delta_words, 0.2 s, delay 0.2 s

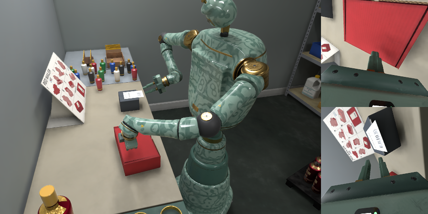R -90 740 1302, -92 36 -17, 38 91 -12, 24. L -144 740 806, -16 86 48, 28 50 -82, 0. Base. Camera 875, 0 56 83, 100 -1 0

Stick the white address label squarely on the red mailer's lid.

R right 22 down 5 away 46 tipaway 7 ccw 5 tipleft 12 L right 0 open 1 B500500500
